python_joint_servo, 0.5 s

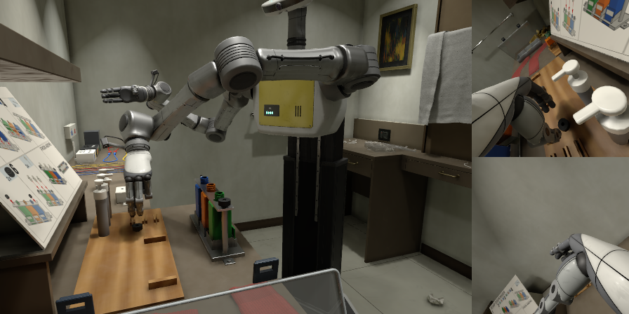R joints -28 45 55 114 -80 43 -122, 411 -560 375, 76 65 -4, 65 -76 -9, 104, tips 9 -10 133, 25 112 135, 7 113 135, -11 113 131. L joints 99 -2 -107 70 87 -89 151, 625 -134 74, -1 0 -100, -50 -86 0, 41, tips 14 -22 134, 26 -80 135, 7 -79 135, -11 -43 71. Torso joints 723. Base. Camera 1033 572 361, -74 -65 -20, -66 75 -1
right.servo_j([-0.489, 0.787, 0.961, 1.985, -1.388, 0.752, -2.135])
right.gripper.move(0.104)
right.move_thumb(0.009, -0.010, 0.133)
right.move_index(0.025, 0.112, 0.135)
right.move_middle(0.007, 0.113, 0.135)
right.move_ring(-0.011, 0.113, 0.131)
left.servo_j([1.727, -0.039, -1.867, 1.219, 1.515, -1.557, 2.638])
left.gripper.move(0.041)
left.move_thumb(0.014, -0.022, 0.134)
left.move_index(0.026, -0.080, 0.135)
left.move_middle(0.007, -0.079, 0.135)
left.move_ring(-0.011, -0.043, 0.071)
torso.move(0.723)
base.move(0.000, 0.000, 0.000)

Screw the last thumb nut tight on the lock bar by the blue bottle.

right.servo_j([-0.488, 0.787, 0.960, 1.983, -1.387, 0.753, -2.136])
left.servo_j([1.641, -0.054, -1.838, 1.181, 1.416, -1.583, 2.638])
